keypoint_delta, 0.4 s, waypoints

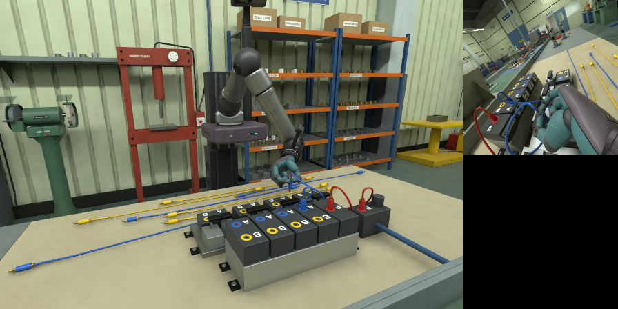R 179 279 698, 25 44 -86, -96 -2 -29, 0, tips 18 37 105, 19 58 108, 7 45 61, -10 44 55, -22 42 50. Base. Camera 1212, -1 25 97, 100 3 0

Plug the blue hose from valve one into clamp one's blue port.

R495518500499501500499500500t502515492i502484491m500500500r500500500l500500500 B500500500
